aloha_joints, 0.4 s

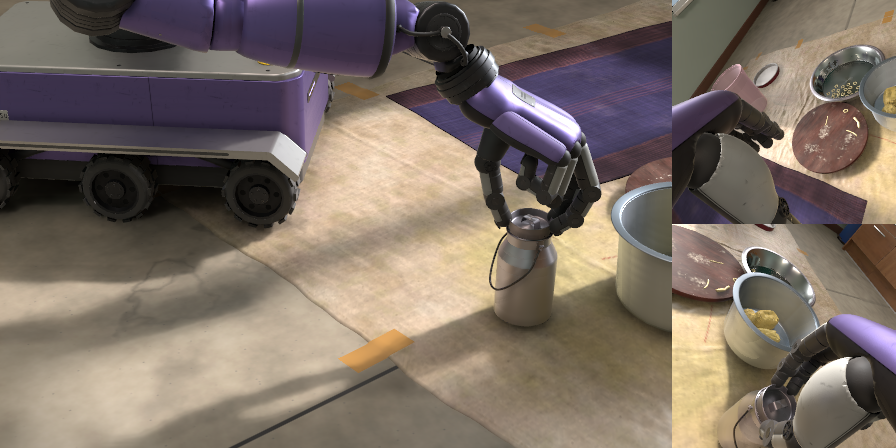R joints 22 38 -25 91 20 -46 28, 745 -487 184, 0 0 -100, 100 0 0, 54, tips 27 42 217, 42 121 219, 11 123 219, -17 75 98, -39 74 89. L joints 55 7 -58 98 5 -93 58, 775 -34 446, 0 0 -100, -100 0 0, 168, tips 26 18 216, 37 -182 218, 7 -183 219, -22 -184 213, -49 -181 180. Torso joints 155. Camera 676 -2007 1014, -13 86 -49, 99 14 -3
[0.959, 0.122, -1.012, 1.717, 0.085, -1.626, 1.019, 1.00, 0.026, 0.018, 0.216, 0.037, -0.182, 0.218, 0.007, -0.183, 0.219, -0.022, -0.184, 0.213, -0.049, -0.181, 0.180, 0.378, 0.667, -0.438, 1.590, 0.354, -0.808, 0.495, 0.32, 0.027, 0.042, 0.217, 0.042, 0.121, 0.219, 0.011, 0.123, 0.219, -0.017, 0.075, 0.098, -0.039, 0.074, 0.089, 0.155]

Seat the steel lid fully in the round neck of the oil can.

[0.958, 0.122, -1.013, 1.716, 0.085, -1.624, 1.020, 1.00, 0.026, 0.018, 0.216, 0.037, -0.182, 0.218, 0.007, -0.183, 0.219, -0.022, -0.184, 0.213, -0.049, -0.181, 0.180, 0.378, 0.663, -0.440, 1.578, 0.353, -0.798, 0.492, 0.23, 0.030, 0.078, 0.207, 0.039, 0.104, 0.215, 0.011, 0.106, 0.214, -0.018, 0.076, 0.097, -0.038, 0.073, 0.089, 0.155]
